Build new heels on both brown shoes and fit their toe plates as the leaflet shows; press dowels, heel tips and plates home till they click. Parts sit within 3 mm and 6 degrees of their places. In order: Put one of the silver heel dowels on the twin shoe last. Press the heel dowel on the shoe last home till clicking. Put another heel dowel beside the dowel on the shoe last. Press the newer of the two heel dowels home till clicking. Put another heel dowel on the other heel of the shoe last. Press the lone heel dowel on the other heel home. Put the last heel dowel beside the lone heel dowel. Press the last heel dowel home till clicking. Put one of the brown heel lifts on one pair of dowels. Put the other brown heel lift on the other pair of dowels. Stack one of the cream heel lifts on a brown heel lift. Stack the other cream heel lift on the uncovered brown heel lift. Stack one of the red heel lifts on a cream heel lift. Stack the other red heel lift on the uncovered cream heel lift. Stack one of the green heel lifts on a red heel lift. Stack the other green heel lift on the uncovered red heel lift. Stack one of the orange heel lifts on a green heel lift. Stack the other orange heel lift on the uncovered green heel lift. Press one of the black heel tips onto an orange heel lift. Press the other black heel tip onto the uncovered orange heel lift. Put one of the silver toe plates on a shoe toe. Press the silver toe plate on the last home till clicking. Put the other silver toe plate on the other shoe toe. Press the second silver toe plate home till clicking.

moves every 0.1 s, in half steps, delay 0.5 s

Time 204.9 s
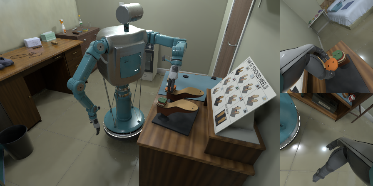C534 R403767504458586530557550435096t515488623i521606624m504606625e396645484 L549633456500600500528499596041t515482624i524426625m507427625e575594548

hold
hold
hold
hold
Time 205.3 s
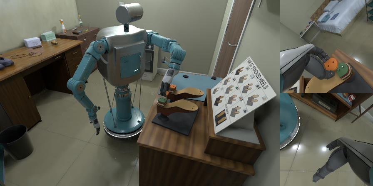C534 R403767504459586530557550435096t515488623i521606624m504606625e396645484 L540632443499600500549500587041t514482624i524426625m507427625e553590534

Lt501494500
hold
hold
L500514510500496500500
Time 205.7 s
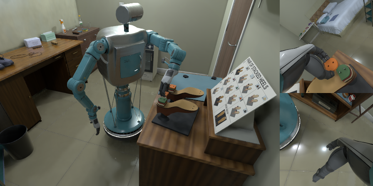C534 R403767504459586530557550435096t515488623i521606624m504606625e396645485 L539631442499600499550501587041t514482624i524426625m507426625e550590532

L500530520500494500500
L504538525500492500500
L500534522500494500500
L499528514
L501522506
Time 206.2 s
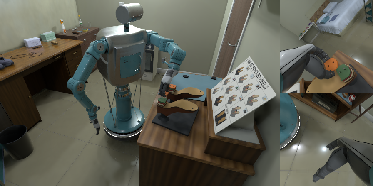C534 R403767504459586530557550435096t515488623i521606624m504606625e396645485 L539631442500600499550501587041t514482625i524426625m507427625e550590532

L502518500
L498516500t502494499m499502500
L498512500
hold
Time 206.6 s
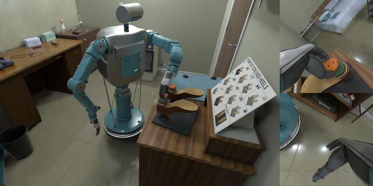C534 R403766504459586530557550435096t515488623i521606624m504606625e396645485 L540638446500600499546501589041t514482625i524426625m507427625e561594538

hold
hold
hold
L500504500
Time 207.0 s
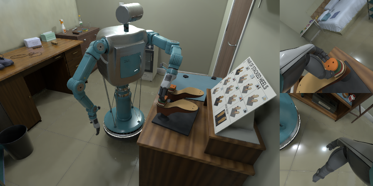C534 R403766504459586530557550435096t515488623i521606624m504606625e396645485 L540642447500600499545501589041t514482625i524426625m507426625e563596538

L500508500
L500510500
Lt500495500i500503500
L500504500t500498500i500501500m500501500
Lt500501500i500499500m500499500
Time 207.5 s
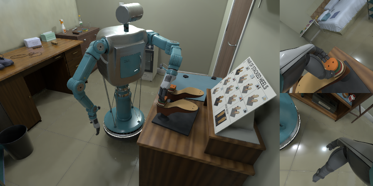C534 R403766504459586530557550435096t515488623i521606624m504606625e396645485 L540643447500600499546501589041t515482625i524426625m506426625e562597538

Lt500501500m500498500
Lt500502500i500498500m500498500
Lt500503500i500497500m500497500
Li500497500m500497500
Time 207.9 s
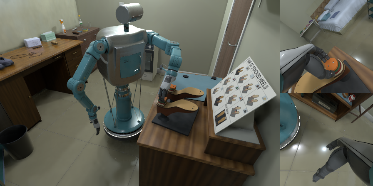C534 R403767504459586530557550435096t515488623i521606624m504606625e396645485 L540644447500600499546501589041t515482625i524426626m506426625e562598538

Lt500501500
hold
Lt500499500
hold
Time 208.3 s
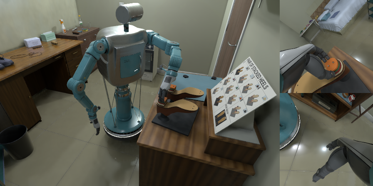C534 R403767504459586530557550435096t515488623i521606624m504606625e396645485 L540644447500600499546501589045t515484625i524425626m506424625e562598538

hold
L500478500
L503458507
L518454536500502500500
L536466570500506500500e579482557
L553480597500508500500e599490583
L558488614502512502500e598498599
